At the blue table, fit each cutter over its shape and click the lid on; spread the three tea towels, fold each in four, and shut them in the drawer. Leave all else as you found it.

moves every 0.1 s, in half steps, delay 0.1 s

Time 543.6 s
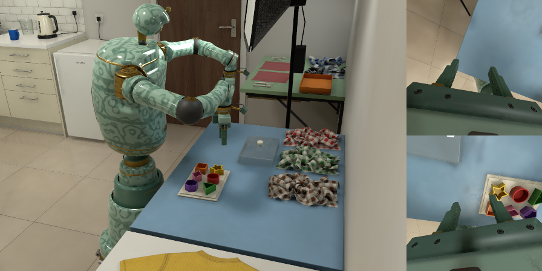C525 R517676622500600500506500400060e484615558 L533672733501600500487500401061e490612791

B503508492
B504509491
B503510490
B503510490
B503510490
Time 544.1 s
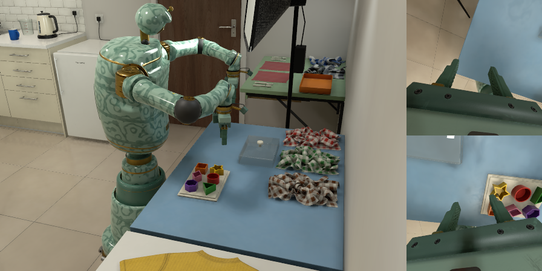C525 R518676623500600500503500400060e482615561 L538672734500600500484500401061e496612793

B504510490
B504510489
B504510489
B503510490
B503509490
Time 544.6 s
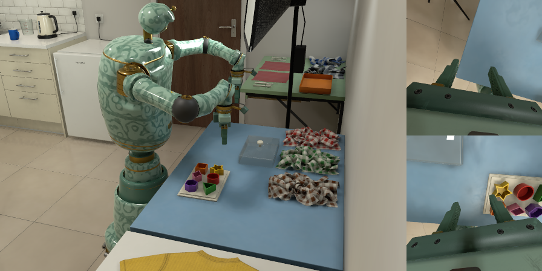C525 R518676625500600500499500400060e480615563 L543672734501600500480500402061e504612795

B503509490
B503509491
B503509491
B503509492
B503508492
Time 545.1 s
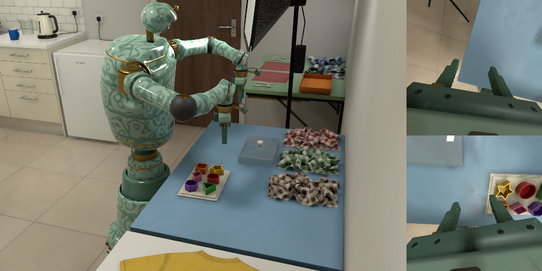C525 R519675626500600500495500400060e478615566 L547672734501600500476500403061e510612796

B503507492
B502506493
B502506494
B502505495
B502504496
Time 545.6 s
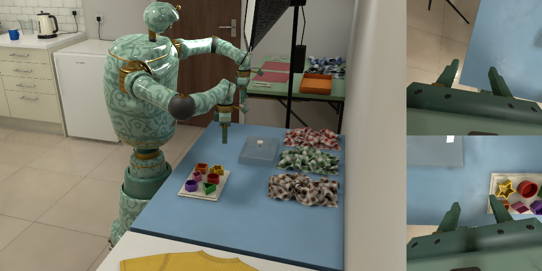C525 R519675626500600500492500400060e477615568 L550672734501600500474500404061e516612797

B501504496
hold
B501502498
hold
R500500500
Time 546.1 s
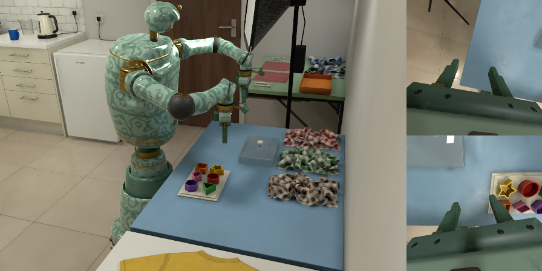C525 R519675627500600500491500400060e477615569 L552672734501600500472500404061e518612798

hold
hold
hold
hold
hold
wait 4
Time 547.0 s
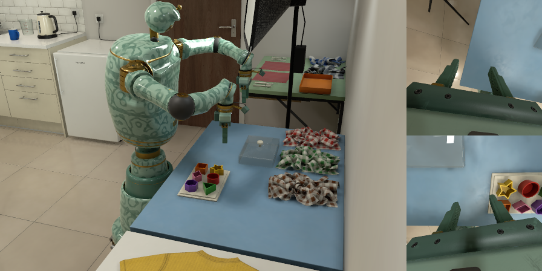C525 R520676627500600500491500400060e477615569 L552672734501600500472500404061e518612798

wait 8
E507496
E528485
E559468
E591450
E619435
E638425
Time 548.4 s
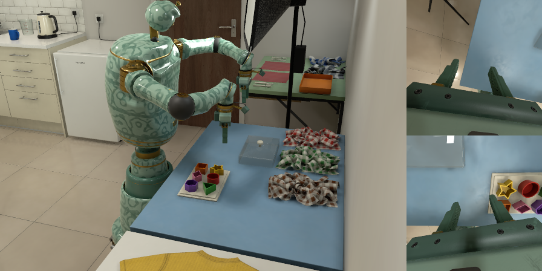C525 R520676627500600500491500400060e477615569 L552672734501600500472500404061e518612798

E646421
E642423
E627431
E600445
E566464
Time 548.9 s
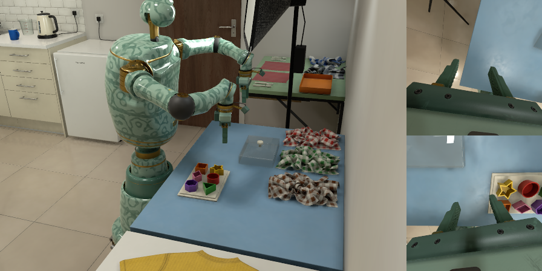C525 R520675627500600500491500400060e477615569 L552672734501600500472500404061e518612798

hold
hold
hold
hold
hold
hold
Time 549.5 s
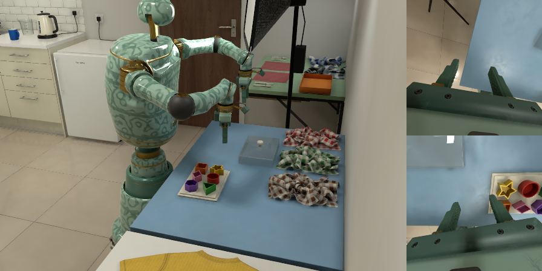C525 R520676627500600500491500400060e477615569 L552672734501600500472500404061e518612798

hold
L496504497
L494508492500500500497
L490516483500502500500
L486526476500504500500
L483532468
L483536464500502500497
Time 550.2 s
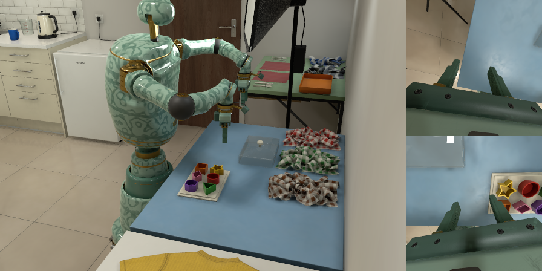C525 R520675627500600500491500400060e477615569 L550676731500600500471500404058e520613796

L481538465500504500500
L481536465500504500497
L484530470498504501500
L487524477
L490516485
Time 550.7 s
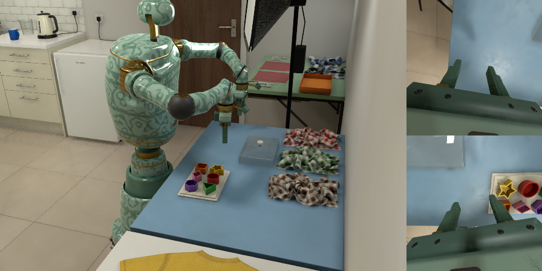C525 R520676627500600500491500400060e477615569 L546686721500600500468500405052e524619789

L494508492
L496502497
hold
hold
L500500500
Le495524498
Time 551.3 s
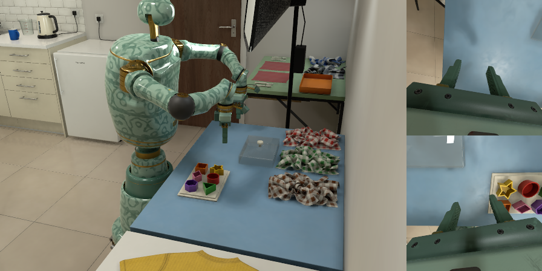C525 R520675627500600500491500400060e477615569 L544688719500600500468500405052e525620788

Le487544502
L500498500e484552499
Le483554497
Le482554495
Le480554492
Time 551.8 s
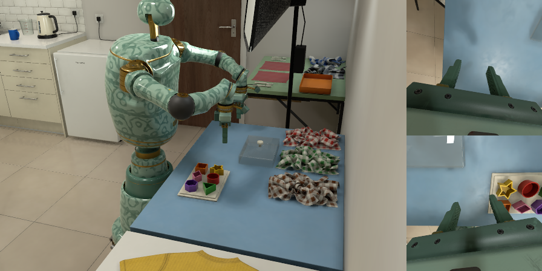C525 R520675627500600500491500400060e477615569 L544688719500600500468500405052e522631787

Le479554488
Le479556483
Le478556482
Le484540485
hold
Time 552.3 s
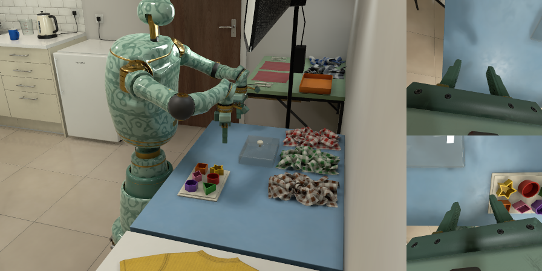C525 R520676627500600500491500400060e477615569 L544688719499600500467499405052e516646784

hold
E499501
E488505
E465514
E435526
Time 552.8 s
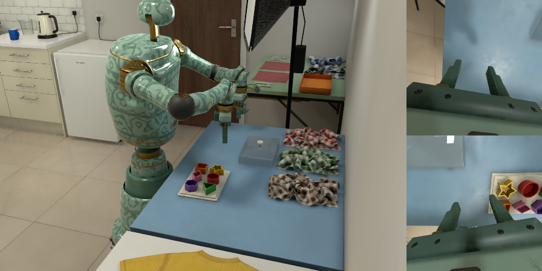C525 R520675627500600500491500400060e477615569 L544688719500600500467500406052e515648783

E404538
E377549
E357557
E345562
E341563
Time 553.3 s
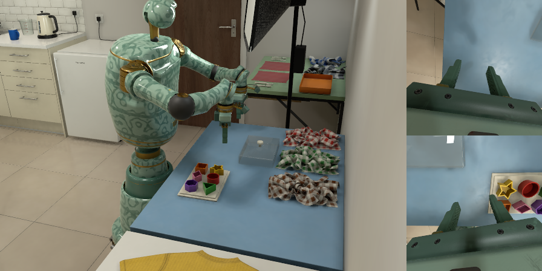C525 R520676627500600500491500400060e477615569 L544688719500600500467500406052e515648783

E346561
E360555
E382547
E410536
E443523
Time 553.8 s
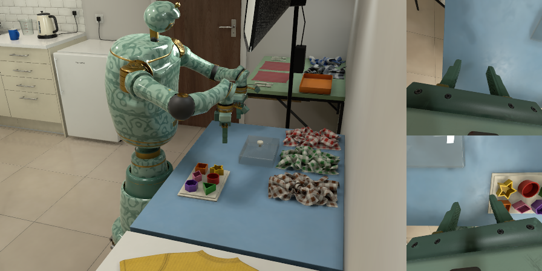C525 R520676627500600500491500400060e477615569 L544688719500600500467500406052e515648783

hold
hold
hold
hold
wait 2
R506500504500502500500
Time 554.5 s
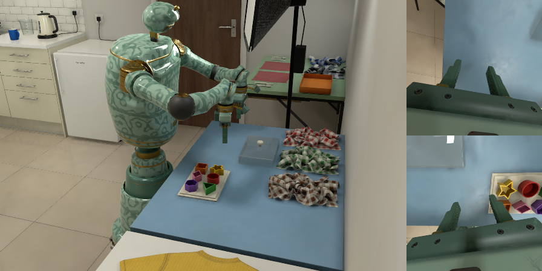C525 R520676627500600500491500400060e477615569 L544688719500600500467500406052e515648783

R515500509
R529502518500506500500
R546502526500508500500
R557502532500510500500
R563502536499512498497
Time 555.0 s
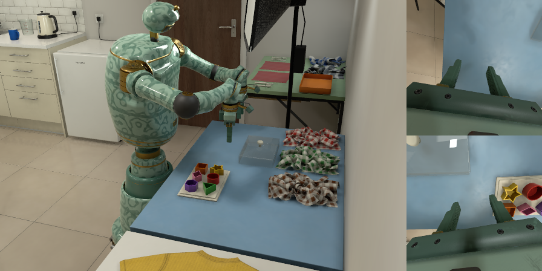C525 R526676631499600500487500401060e482615574 L544688719500600500467500406052e515648783

R564504538499512498500
R564504538501512497500
R567504539501512497500
R567504539501512497500
R566506537499512498500
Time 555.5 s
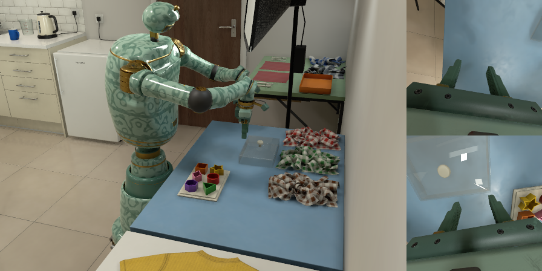C525 R544677640499600500476500403057e494616589 L544688719500600500467500406052e515648783

R563510534499510498500
R551516526501506497500
R537522519
R523518512
R513512505
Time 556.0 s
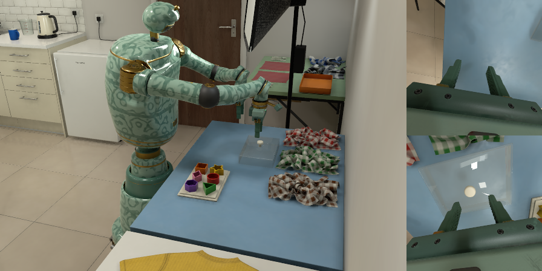C525 R559681648500600500469500405057e501618605 L544688719500600500467500406052e515648783

R505506502
hold
R500498500500500500500
hold
hold
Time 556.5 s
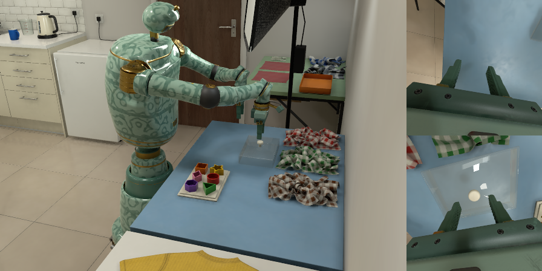C525 R561683649500600500469500405057e502620608 L544688719500600500467500406052e515648783

R498506501500500500497
R498516501
R500530500500500500497
R499540498500502500500
R499542498499502498496
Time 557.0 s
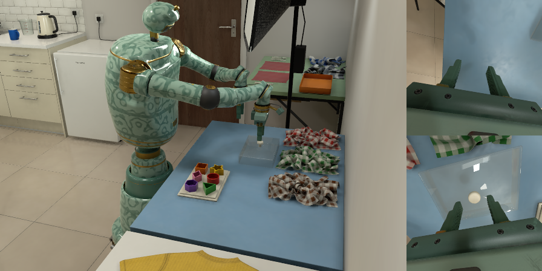C525 R561687649500600500469500405051e502622609 L544688719500600500467500406052e515648783

R498538501
R498526501
R498514501
R500506500
hold
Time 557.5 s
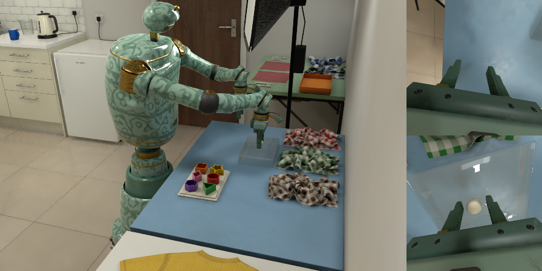C525 R561696649500600500468500405047e501627610 L544688719500600500467500406052e515648783

hold
hold
R497498499500502500461
hold
R500498500
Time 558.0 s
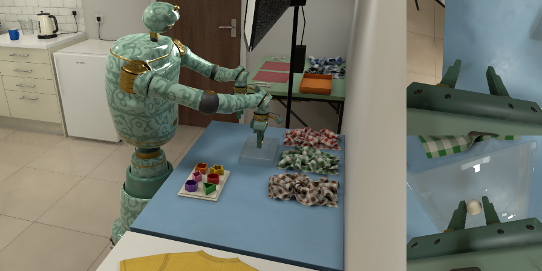C525 R561696649500600500467500406027e501627610 L544688719500600500467500406052e515648783

hold
hold
hold
R498490501
R497480499
R497464497
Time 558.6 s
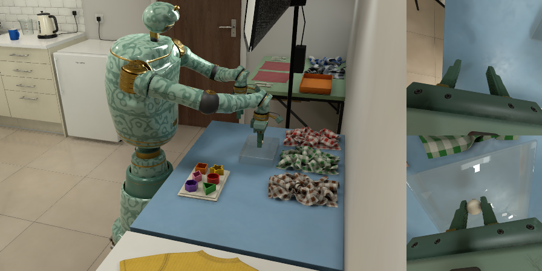C525 R561695649500600500467500405027e501627610 L544688719500600500467500406052e515648783

R496450495
R492442492
R486442489
R473460473
R456482460501498502500
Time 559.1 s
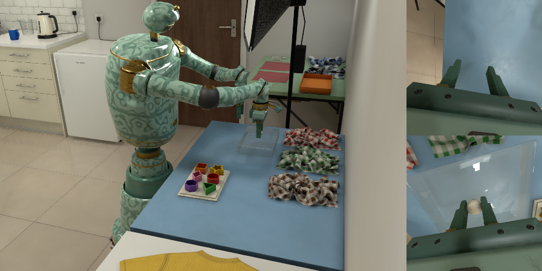C525 R558681647501600500467500406027e501620604 L544688719500600500467500406052e515648783

R448496451
R445500448
R444500450
R444500450
R445500450
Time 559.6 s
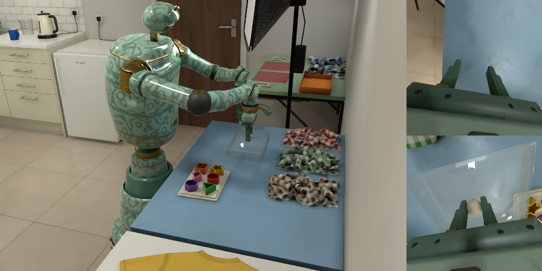C525 R544680633501600500468500405027e492618586 L544688719500600500467500406052e515648783

R445500448
R443500449
R444500450499498503500
R445500450
R445502448
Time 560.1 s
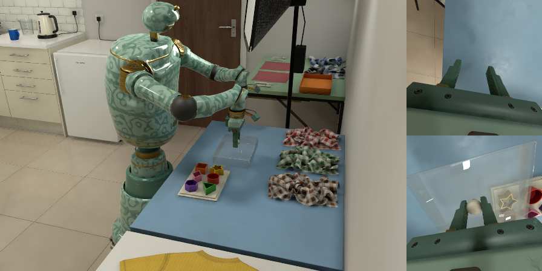C525 R530680620500600500469500405027e479617571 L544688719500600500467500406052e515648783

R443502449
R444500450500500500500
R446498451
R445498450
R445500450
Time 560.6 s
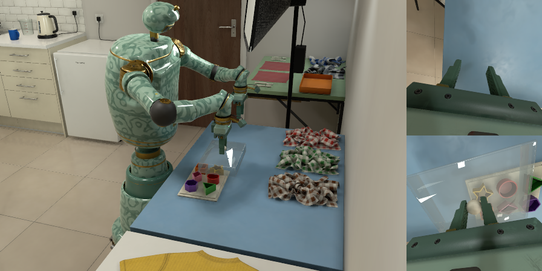C525 R515680606501600500469500405027e462616559 L544688719500600500467500406052e515648783

R446500451501498502500
R446498451
R447500453
R457506462
R470512472
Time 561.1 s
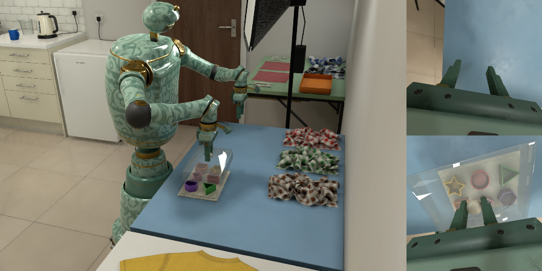C525 R500681592500600500470500405027e442614552 L544688719500600500467500406052e515648783

R481512482 L501500502
R489508490
R494504496
hold
hold
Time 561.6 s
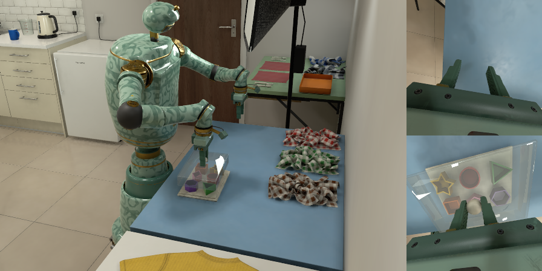C525 R496683589500600500470500405027e436614551 L544688719500600500467500406052e515648783

hold
R501502502
R502504504500502500500
R502506504
R501508502
R501510502
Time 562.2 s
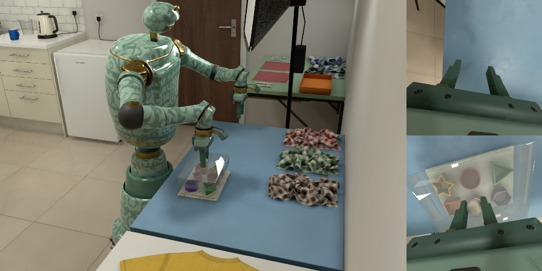C525 R497685589500600500469500405027e437615552 L544688719500600500467500406052e515648783

R499510503
R498510501
R499510498
R500510500
R498510501
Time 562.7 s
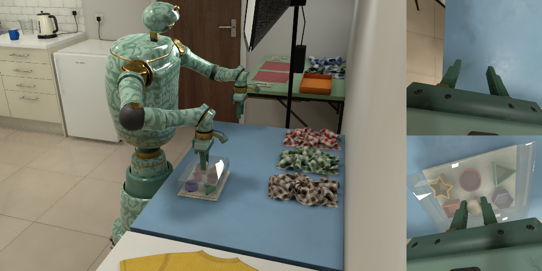C525 R497688589500600500469500405027e437616552 L544688719500600500467500406052e515648783

R498508501
R500508500
R500508500
R498508501
R498506501
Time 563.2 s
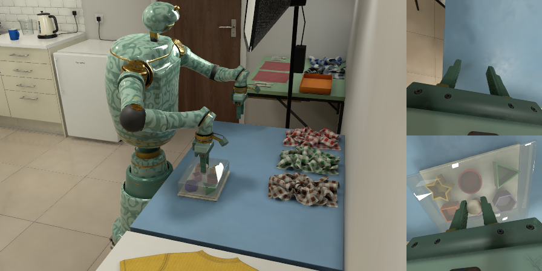C525 R497691589500600500469500405027e438617552 L544688719500600500467500406052e515648783

R500506500
R500506500
R498504501
R498504501
R500504500
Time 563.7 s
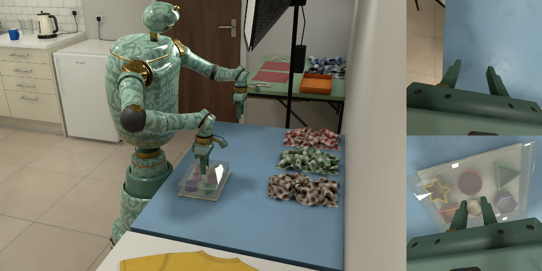C525 R497693589500600500469500405027e438618552 L544688719500600500467500406052e515648783

R500506500
R500506500
R500498500
hold
hold
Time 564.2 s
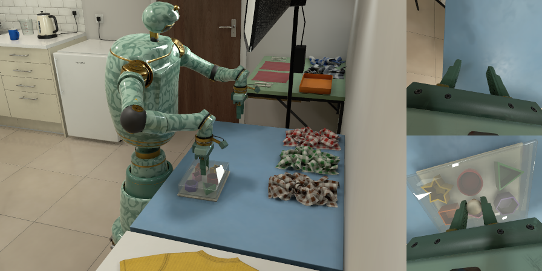C525 R497694589500600500469500405027e438618552 L544688719500600500467500406052e515648783

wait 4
R500500500
R500502500
R500504500
R500506500
R500508500
R500510500
R500512500
R500514500
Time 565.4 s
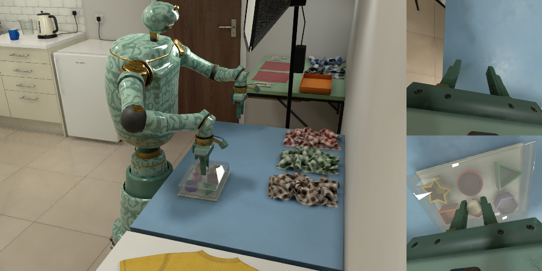C525 R497694589500600500469500405027e438618552 L544688719500600500467500406052e515648783

R500516500
R500518500
hold
R499522498
hold
R500524500
R500526500
R500528500
R502500499
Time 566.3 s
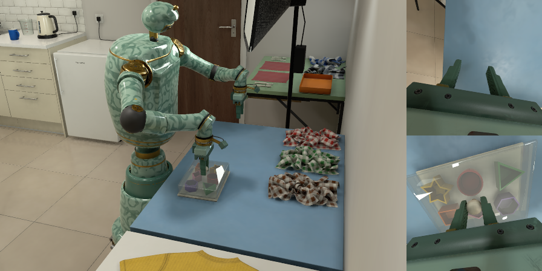C525 R497694589500600500469500405027e438619552 L544688719500600500467500406052e515648783

hold
R502502499
hold
hold
hold
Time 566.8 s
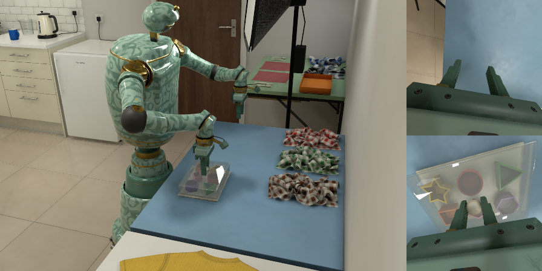C525 R497694589500600500469500405027e438619552 L544688719500600500467500406052e515648783

R498500501
R496498502
R496496502
R498494501
R498492501
R500490500
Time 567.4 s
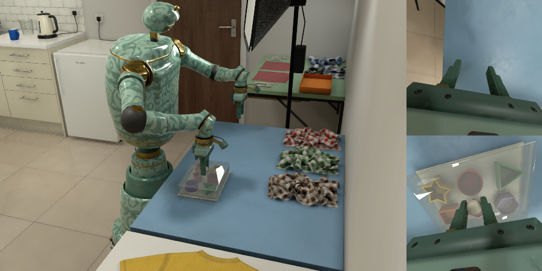C525 R497694589499600500469500405027e438619552 L544688719500600500467500406052e515648783

hold
R500492500
hold
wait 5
R499498503
R499502503
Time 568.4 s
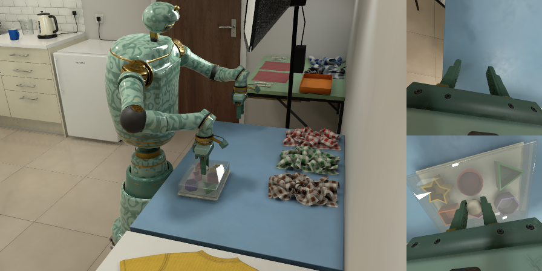C525 R497693589500600500469500405027e438618552 L544688719500600500467500406052e515648783

R498502501
R500500500
R500500500
hold
hold
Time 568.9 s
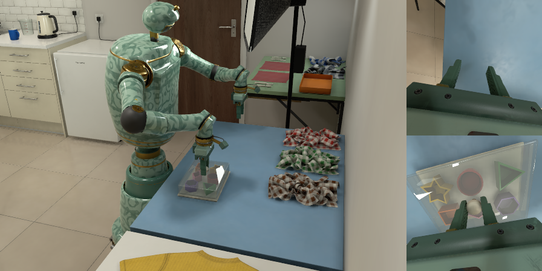C525 R497694589500600500469500405027e438619552 L544688719500600500467500406052e515648783

R498500501500500500519
hold
hold
R500500500
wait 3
R498490501 L503500492499500498497
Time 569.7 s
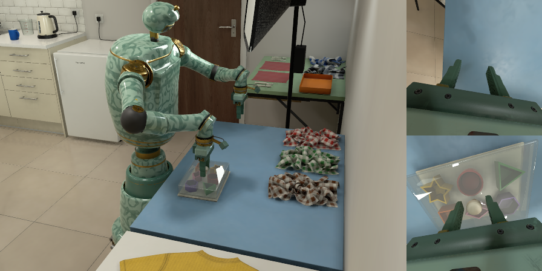C525 R497694589499600500469500405046e438619552 L544688719500600500467500406052e515648783

R500478500 L507500482498500496500
R503462501 L515500465497500493500
R511454504 L524500450497500488497
R536462513498500496500 L531500436495500485500
R562478523497500493496 L536500428495500483497e512524436
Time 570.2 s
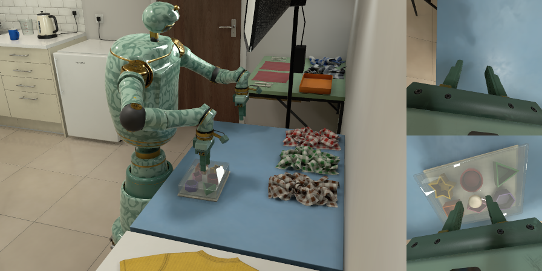C525 R498687590500600500469500405046e438616552 L548688712505600498467500406046e517650777

R577490527497502493500 L537500425493500483500e509526431
R583496530499502492500 L537498425493500483497e507522431
R583496531499502492500 L535498426495500483500e505516432
R585496531498502490496 L535498426495500483497
R585498531498502490500 L535498426492500482500
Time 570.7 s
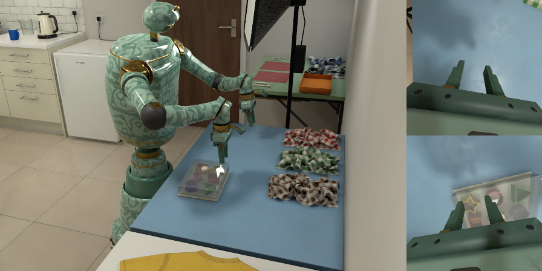C525 R518684597506600498468500405042e456618557 L558689691520598494467500406040e520656758

R585498531498500490497 L538500427492500482496
R586498528498500490500 L541502430495500485500
R585500526496502491500 L545506433496500486500
R587504525497500493500 L548510435495502489500
R587504524499500492495 L552512438496502491497
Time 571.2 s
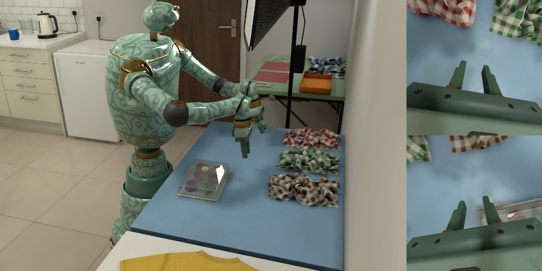C525 R540683604513599496467500406035e474620568 L567690673532594490467501405033e521655741

R588506521499500492500 L554514439496500491500
R586506522 L553514442496500491500
R572504519498500494500 L545510452497500493500
R557502515 L534508463497500493500
R536502508498500494500 L522504475
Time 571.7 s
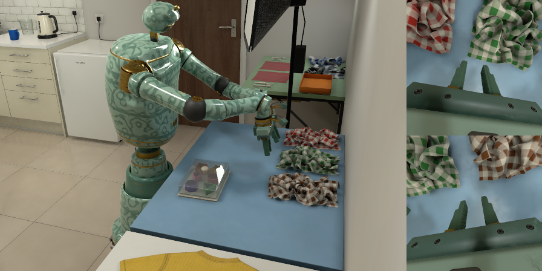C525 R565685611517598494467500406030e489623584 L583694656539591487467501406030e523648724

R521502504 L513502485
R510500502 L506500493
L502500499
hold
hold
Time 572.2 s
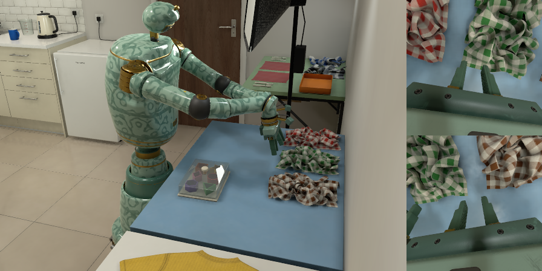C525 R571686612520598493467500406030e493623589 L586695652541590486467500406030e523646719

L508518499497500499500
L517536499
R500500500 L517540499
L514532498499502498500
L509518500
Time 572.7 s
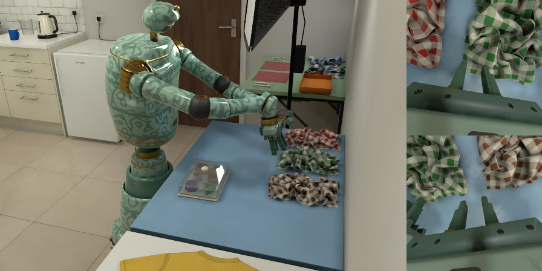C525 R571686612520598493467500406030e493623589 L589702652541590485467500406030e522645717

hold
hold
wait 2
L500502500
L499506498
L499506498
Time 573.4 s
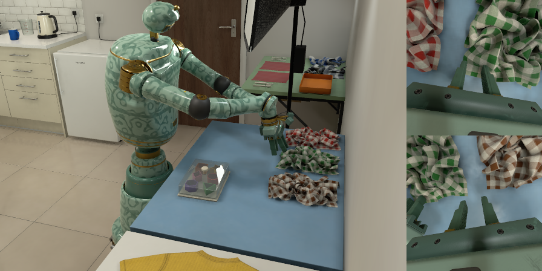C525 R571686612520598493467500406030e493623589 L590704652542589485466500406030e522645715

L500504500
L498504501
L498506501
L500506500
L500506500
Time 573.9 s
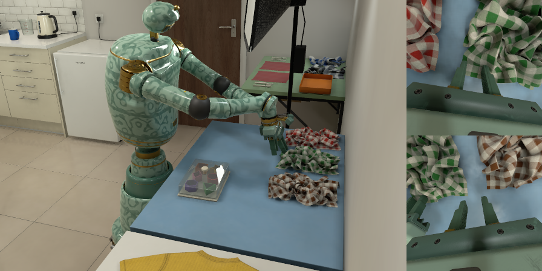C525 R571686612520598493467500406030e493623589 L590706652542589485466499406030e521645715

L498504501
L498506501501500502497
L500498500500500500496
hold
hold
